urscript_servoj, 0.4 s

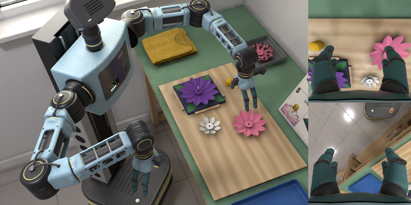R joints 99 76 -87 125 -81 98 140, 382 -285 197, 0 0 -100, 0 100 0, 112, tips 19 -66 131, 19 66 131, -19 66 131, -19 -66 131. L joints 85 45 -92 83 -95 85 -7, 547 251 84, 3 3 -100, 70 -71 -1, 112, tips 18 66 131, 19 -67 131, -19 -66 131, -19 66 131. Torso joints 645. Base. Camera 756 -761 1250, -35 55 -76, 89 44 -10
servoj([1.7287, 1.3238, -1.5163, 2.1758, -1.4212, 1.7185, 2.4349]) # right
rq_move(0) # right
set_thumb([0.019, -0.066, 0.131]) # right
set_index([0.019, 0.066, 0.131]) # right
set_middle([-0.019, 0.066, 0.131]) # right
set_ring([-0.019, -0.066, 0.131]) # right
servoj([1.4907, 0.7807, -1.6005, 1.4458, -1.6608, 1.4774, -0.1235]) # left
rq_move(0) # left
set_thumb([0.018, 0.066, 0.131]) # left
set_index([0.019, -0.067, 0.131]) # left
set_middle([-0.019, -0.066, 0.131]) # left
set_ring([-0.019, 0.066, 0.131]) # left
set_torso([0.645])
set_base([0.000, 0.000, 0.0000])

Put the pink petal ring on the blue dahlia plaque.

servoj([1.7292, 1.3256, -1.5155, 2.1783, -1.4193, 1.7184, 2.4359]) # right
servoj([1.4809, 0.4109, -1.5745, 1.0207, -1.6279, 1.4879, -0.1660]) # left
set_thumb([0.018, 0.067, 0.131]) # left
set_index([0.019, -0.066, 0.131]) # left
set_base([0.000, 0.000, -0.0005])
